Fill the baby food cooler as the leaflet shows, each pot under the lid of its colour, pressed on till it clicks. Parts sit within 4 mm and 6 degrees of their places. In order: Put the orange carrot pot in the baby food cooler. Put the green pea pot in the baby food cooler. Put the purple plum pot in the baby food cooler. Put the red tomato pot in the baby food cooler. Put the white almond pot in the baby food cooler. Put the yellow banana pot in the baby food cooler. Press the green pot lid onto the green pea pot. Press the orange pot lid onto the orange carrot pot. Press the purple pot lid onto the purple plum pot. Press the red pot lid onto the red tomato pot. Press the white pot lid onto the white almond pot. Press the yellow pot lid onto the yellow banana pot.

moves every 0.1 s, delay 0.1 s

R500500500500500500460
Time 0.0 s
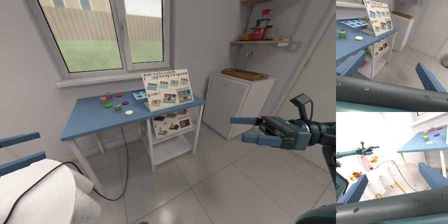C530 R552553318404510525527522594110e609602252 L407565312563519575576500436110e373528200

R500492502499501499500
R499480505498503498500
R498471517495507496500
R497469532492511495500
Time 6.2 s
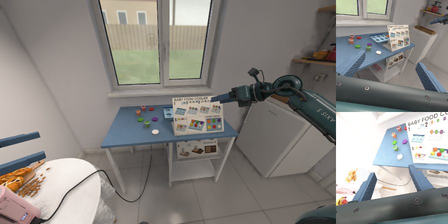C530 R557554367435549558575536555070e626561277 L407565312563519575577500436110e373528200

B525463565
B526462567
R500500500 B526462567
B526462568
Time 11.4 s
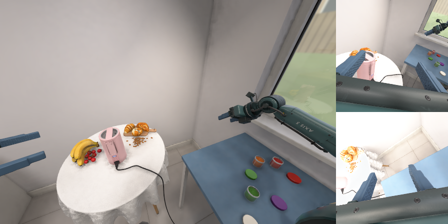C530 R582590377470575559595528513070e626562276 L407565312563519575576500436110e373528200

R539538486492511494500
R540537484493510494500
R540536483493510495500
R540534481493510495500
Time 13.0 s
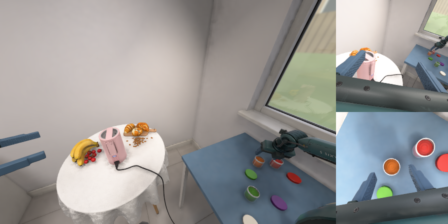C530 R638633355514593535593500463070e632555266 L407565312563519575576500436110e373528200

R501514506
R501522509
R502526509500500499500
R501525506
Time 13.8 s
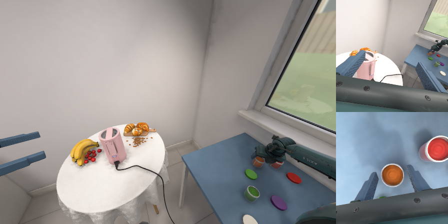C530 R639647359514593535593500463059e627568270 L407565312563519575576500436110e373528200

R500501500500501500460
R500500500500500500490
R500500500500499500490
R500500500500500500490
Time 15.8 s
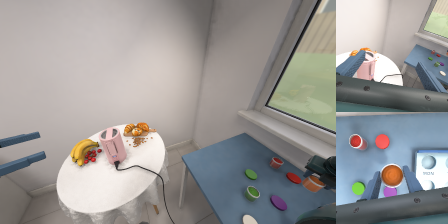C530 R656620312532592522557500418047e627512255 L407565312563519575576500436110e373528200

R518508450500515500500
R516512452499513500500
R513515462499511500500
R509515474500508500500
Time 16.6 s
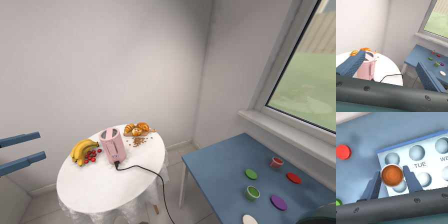C530 R665628286536592513535500406047e627511249 L407565312563519575576500436110e373528200

R507503503
R514508505
R518512507
R519514506
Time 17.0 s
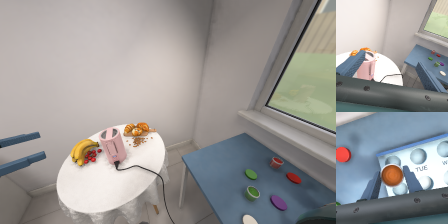C530 R669630288536593513535500406047e628512251 L407565312563519575576500436110e373528200

R514516505
R508518503
R504519501
R502519500
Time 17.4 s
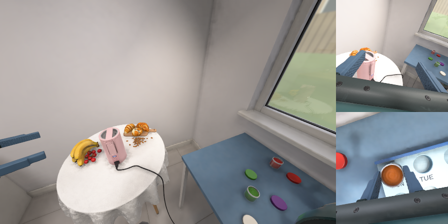C530 R674637289536593513535500406047e630520254 L407565312563519575576500436110e373528200

R500517500
R500514500
R500507501
hold
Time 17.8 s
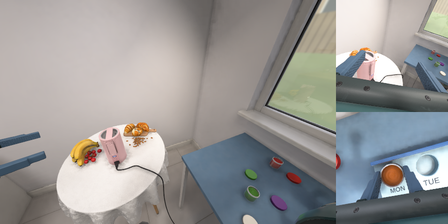C530 R674644289536592513535500406047e632526255 L407565312563519575576500436110e373528200

R500501500
hold
hold
R500501500500500500514
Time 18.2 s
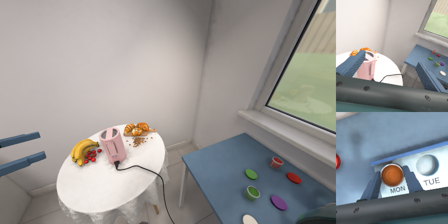C530 R674644289536592513535500406047e632527255 L407565312563519575576500436110e373528200

hold
hold
hold
R500498500
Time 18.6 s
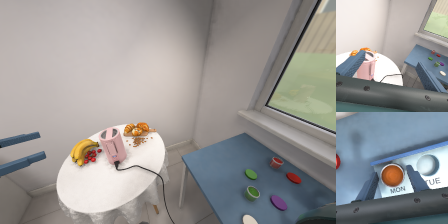C530 R674644289536592513535500406061e632527255 L407565312563519575576500436110e373528200

R499489500
R496479501499498500500
R480476507499492501500
R463478513498487502509
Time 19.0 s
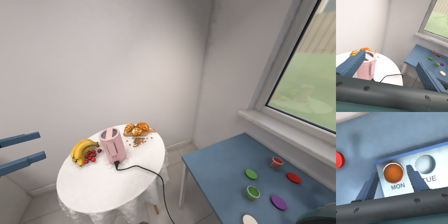C530 R672638290536592513537499407061e631523254 L407565312563519575576500436110e373528200

R452485516498486503500
R448492517498486503500e496490497
R446497518499487502500e499497498
R446498518499488502500
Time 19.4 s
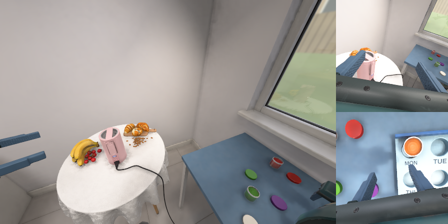C530 R652632297529594517555498417070e629515252 L407565312563519575577500436110e373528200

R445499518499489502500
R446501518499489502500
R446502518499489503500
R447502517499490503500
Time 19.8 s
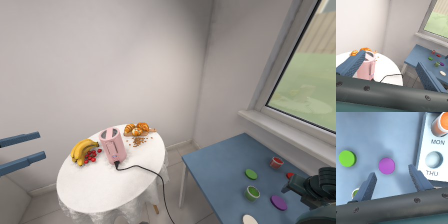C530 R629632304524595521568499427070e630518252 L407565312563519575577500436110e373528200

R447502517499490502500
R449502517499491501500
R457502514499493501500
R468501510499495501500
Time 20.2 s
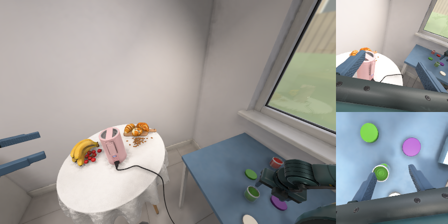C530 R607633312518596522578499437070e633529256 L407565312563519575576500436110e373528200

R483500506
R494500502
hold
hold
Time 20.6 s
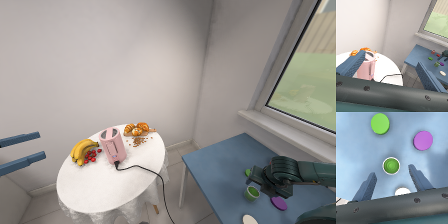C530 R600634314517596522579499439070e633536259 L407565312563519575576500436110e373528200

hold
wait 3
R501507502
R502515504
R503522506500500501500
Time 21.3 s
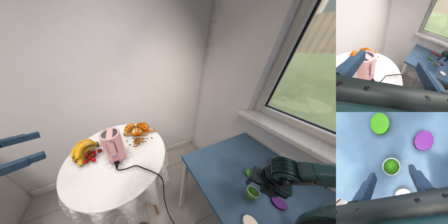C530 R601636314517596522579499439070e633537259 L407565312563519575576500436110e373528200

R503526506
R502525504
R501520502501500500460
R501511501501500500460
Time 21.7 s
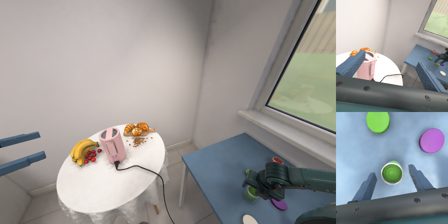C530 R602646316516596521579500439070e633545262 L407565312563519575576500436110e373528200

R500505500500500500460
R500502500500500500460
R500501500500500500460
R500501500500500500490
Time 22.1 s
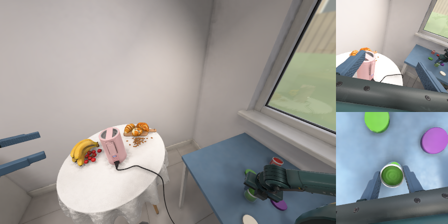C530 R602648316516596522579500439047e633547262 L407565312563519575576500436110e373528200

R500501500500500500490
R500501500500500500490
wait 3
R500491500
R502481499500501500500
R512470497500505500500
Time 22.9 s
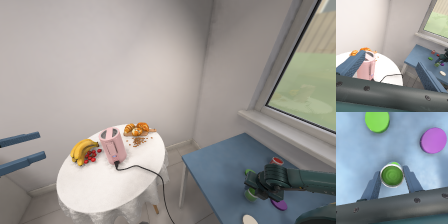C530 R602645316516596522579500439047e633546262 L407565312563519575576500436110e373528200

R523466492500508500500
R534468487500510500500
R540473483500510500500
R543479479500510500500
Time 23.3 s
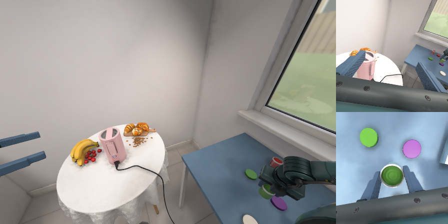C530 R613632312519596520572500430047e633530257 L407565312563519575576500436110e373528200

R544482477499510500500
R544485475499510500500
R544487473500510499500
R543489471500509499500
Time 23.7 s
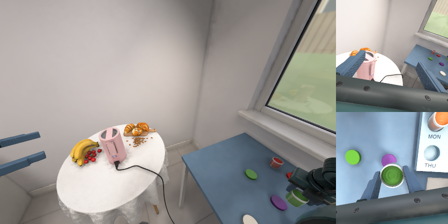C530 R632625302521596517561500420047e628513250 L407565312563519575576500436110e373528200

R542491470500509500500
R542494468499509500500
R541496467499509500500
R540499466500509499500
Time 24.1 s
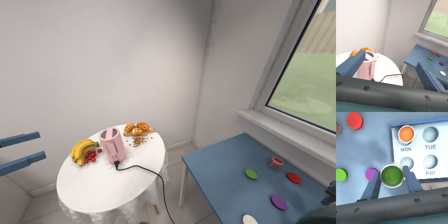C530 R649621289524596513550500413047e624504246 L407565312563519575576500436110e373528200

R539502466500509499500
R538507465500509500500
R535511467500508500500
R528514474500506500500
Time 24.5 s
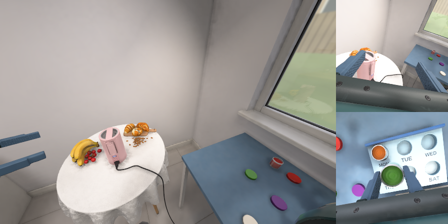C530 R666623274525596511538500407047e625506240 L407565312563519575576500436110e373528200

R520513482499505500500
R510508491
R503503497
hold
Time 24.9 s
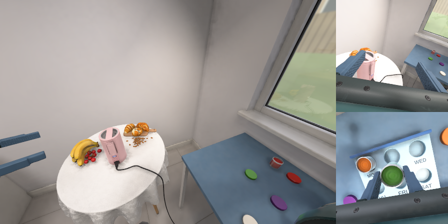C530 R673628267526596509532500405047e627512236 L407565312563519575576500436110e373528200

hold
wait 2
R507503502
R514507504
R518512506501500500500
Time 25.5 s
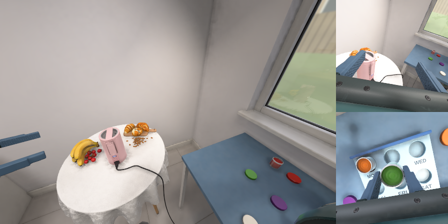C530 R674628268526596508532499405047e628513237 L407565312563519575576500436110e373528200

R518514506
R514516504
R508517502
R503519501
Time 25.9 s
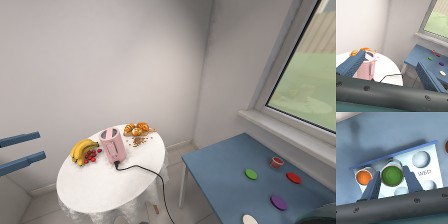C530 R681634270526596509532500405047e631521237 L407565312563519575576500436110e373528200

R501520500
R500518500
R501513501
R501508500
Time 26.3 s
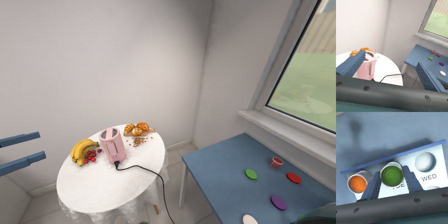C530 R682642270526596509532500405047e633527241 L407565312563519575576500436110e373528200

hold
hold
R501499501500500500514
hold
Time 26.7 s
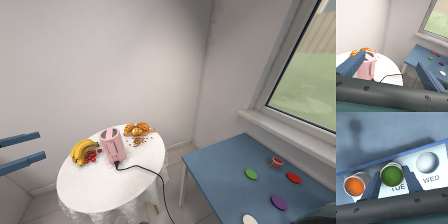C530 R682644270526596509532500405047e634529242 L407565312563519575576500436110e373528200

R500500500
hold
R500499499
R499491499
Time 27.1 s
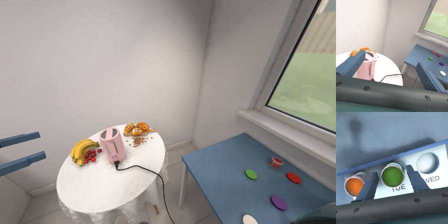C530 R682644270526596509532500405061e633529242 L407565312563519575576500436110e373528200

R499481499500502500500e496486490
R499473495500508499500
R500471491499515498509
R500475487498518497500
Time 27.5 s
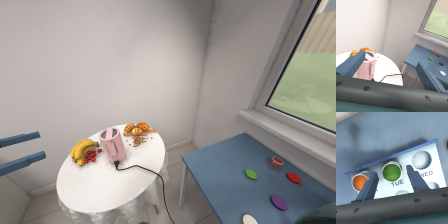C530 R682635269528596507525500403061e632523239 L407565312563519575577500436110e373528200

R500481484498518497500
R499486481499518498500
R499489479499518498500
R499492479498518498500
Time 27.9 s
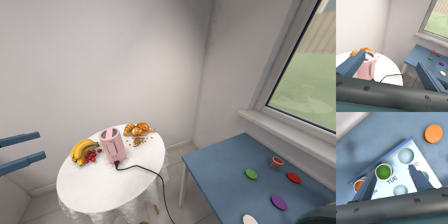C530 R682627262531595497498498400070e629513243 L407565312563519575577500436110e373528200

R499494478498518498500e496492508
R498496477498518498500e497495507
R498498476498518497500e498496508
R498499476498519497500e499498509
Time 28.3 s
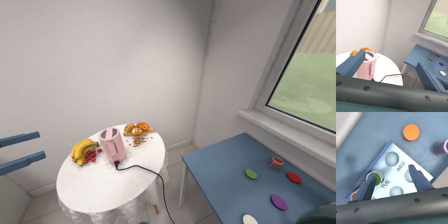C530 R681625252532594486471496404070e627509246 L407565312563519575577500436110e373528200

R498500476499519498500
R498501476499518498500
R498501475498518497500
R497502476498518497500
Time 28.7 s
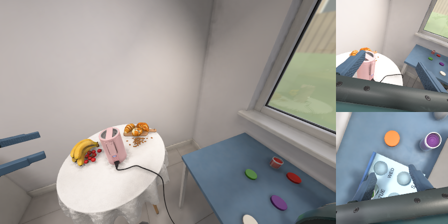C530 R680625242531592476447496416070e627509249 L407565312563519575576500436110e373528200

R497503476498518498500
R497504475498518498500
R497505475498518498500
R497505475498518498500
